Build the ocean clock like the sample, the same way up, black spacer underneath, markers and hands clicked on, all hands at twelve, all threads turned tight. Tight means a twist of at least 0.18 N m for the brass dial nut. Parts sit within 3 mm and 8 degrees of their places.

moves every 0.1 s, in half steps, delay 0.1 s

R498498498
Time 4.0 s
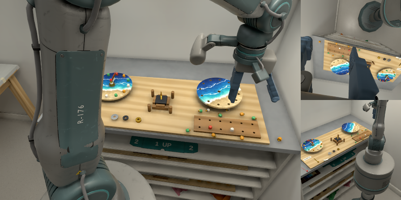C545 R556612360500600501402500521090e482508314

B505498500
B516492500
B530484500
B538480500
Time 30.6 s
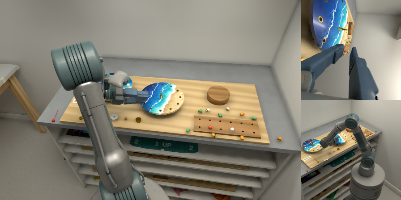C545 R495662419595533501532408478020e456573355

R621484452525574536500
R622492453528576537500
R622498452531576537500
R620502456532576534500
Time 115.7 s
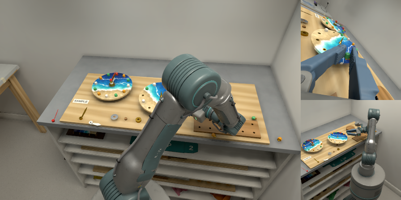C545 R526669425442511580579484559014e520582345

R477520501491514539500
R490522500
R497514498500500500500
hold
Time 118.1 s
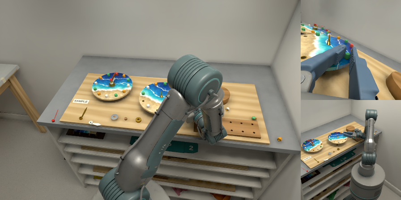C545 R528677435460504592592500540014e523587353

R498496504500502500500
hold
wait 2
R496496498500500500510
R496494498500500500507
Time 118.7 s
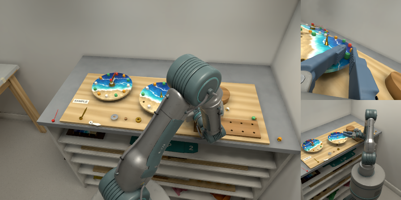C545 R528676436461504592592500539014e522587353

hold
R499498497
R499496497
R503480499501498498500
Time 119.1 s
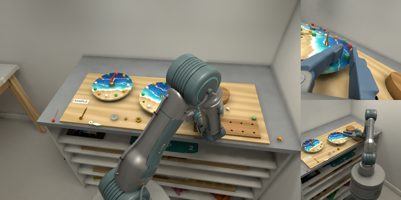C545 R528676436461504592592500539021e522587353

R506464496502496490505
R519462471504488462500
R533470443504478433500
R539482427505466413500
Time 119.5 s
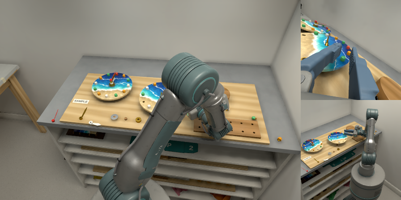C545 R533669430455513588585475547026e518581345

R537498426503458407500
R534508428499452406500
R534510430498446407500
R533512431496440411500
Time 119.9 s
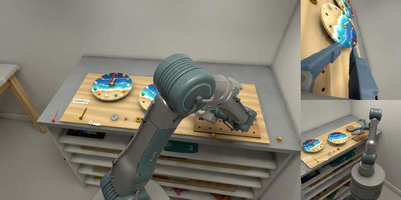C545 R541670415448548571531433567026e512575336

R534514431492436414500
R535516429490430418500
R536516428488426423500
R541520424483420430500
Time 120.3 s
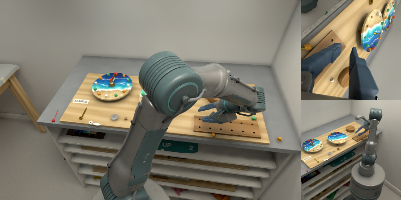C545 R549674400459580543455441567026e504572334

R541524421478418437500
R536534426475424451500
R527542436477434466500
R513538462485460481500
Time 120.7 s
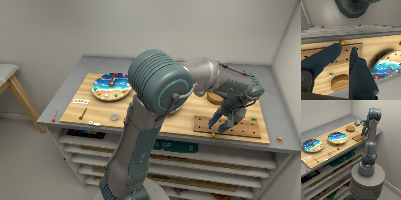C545 R557681385478597511410475535026e501571334

R499530487493484492500
R492516497
R493506499498500501500
hold
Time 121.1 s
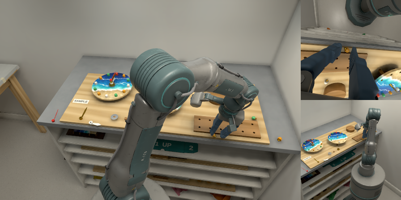C545 R557685383480598506407479529026e502571335

hold
R493508503500506500500
R489522505500512500500
R488528503500512500500
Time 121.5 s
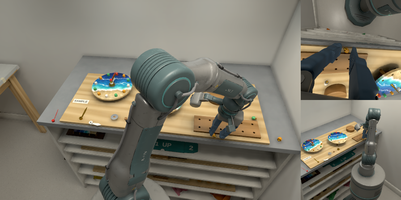C545 R556688384480598507408479533026e503572336

R492526502500510500500
R494524501
R497520499
R498510497
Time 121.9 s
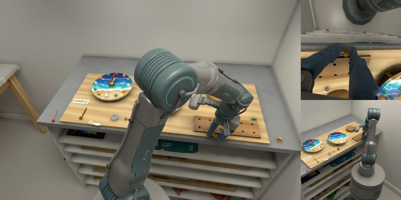C545 R555693384480598507410479537026e505573338

hold
R496502497
R496502497500500500486
hold
